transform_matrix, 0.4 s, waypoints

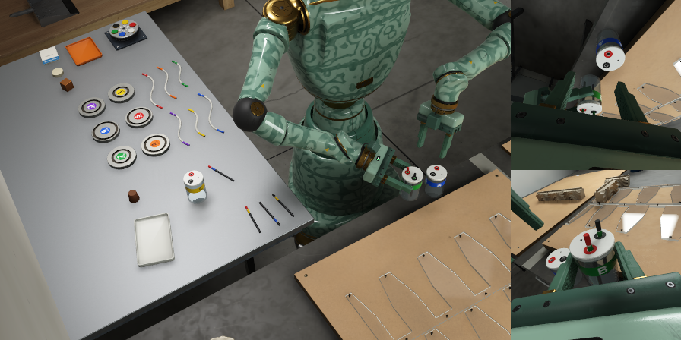R 553 -99 58, 75 60 -27, 63 -78 0, 55. L 511 -7 100, 18 -27 -95, 93 36 7, 61. Camera 1482 -888 1468, -62 23 -75, 43 90 -8
right matrix: 0.210 0.625 0.752 0.553 0.162 -0.780 0.604 -0.099 0.964 -0.004 -0.265 0.058; gripper: 0.055
left matrix: -0.317 0.932 0.178 0.511 0.894 0.356 -0.271 -0.007 -0.316 0.073 -0.946 0.100; gripper: 0.061

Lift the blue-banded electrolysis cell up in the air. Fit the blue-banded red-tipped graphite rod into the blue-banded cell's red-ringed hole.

right matrix: 0.231 0.482 0.845 0.541 0.126 -0.876 0.466 -0.180 0.965 -0.001 -0.263 0.086; gripper: 0.045
left matrix: -0.029 0.969 0.247 0.510 0.936 0.113 -0.334 -0.002 -0.351 0.222 -0.910 0.091; gripper: 0.076
